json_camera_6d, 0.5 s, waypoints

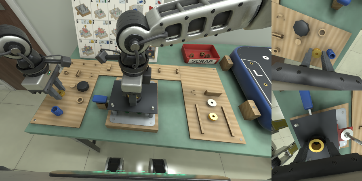R -5 13 394, 0 58 82, 10 -81 57, 53. L -286 8 449, 0 58 82, 2 82 -58, 29. Base. Head 2 55. Camera 432, 0 -57 -82
{"right": {"position": [-0.005, 0.013, 0.394], "rotation": [-0.995, -0.080, 0.055, 0.097, -0.814, 0.573], "gripper": 0.053}, "left": {"position": [-0.286, 0.008, 0.449], "rotation": [1.000, -0.016, 0.006, 0.017, 0.817, -0.576], "gripper": 0.029}, "base": [0.000, 0.000, 0.000], "head": [0.028, 0.960]}

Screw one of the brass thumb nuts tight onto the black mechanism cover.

{"right": {"position": [-0.005, 0.012, 0.392], "rotation": [-0.995, -0.080, 0.054, 0.097, -0.815, 0.572], "gripper": 0.066}, "left": {"position": [-0.286, 0.008, 0.449], "rotation": [1.000, -0.016, 0.006, 0.017, 0.817, -0.576], "gripper": 0.000}, "base": [0.000, 0.000, 0.000], "head": [0.030, 0.958]}
